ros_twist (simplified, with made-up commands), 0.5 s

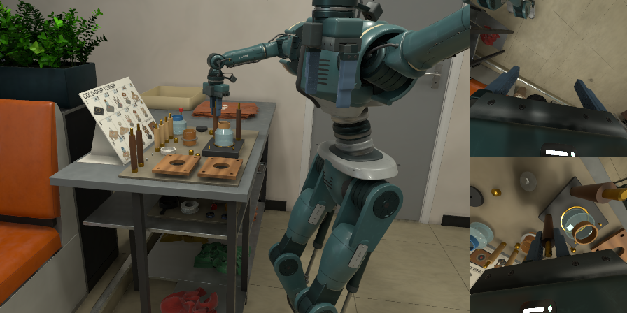R 290 -536 154, 0 0 -100, -55 83 0, 21. L 290 420 413, 0 0 -100, 0 100 0, 110. Base. Camera 603 1025 534, -23 -91 -34, -97 24 2

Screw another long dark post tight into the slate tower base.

right_twist: {linear: {x: 0.000, y: -0.003, z: 0.002}, angular: {x: 0.00, y: 0.00, z: 0.68}}
right_gripper: {position: 0.033}
left_twist: {linear: {x: 0.000, y: 0.000, z: 0.000}, angular: {x: 0.00, y: 0.00, z: 0.00}}
left_gripper: {position: 0.110}
cmd_vel: {linear: {x: 0.000, y: 0.000}, angular: {z: 0.000}}
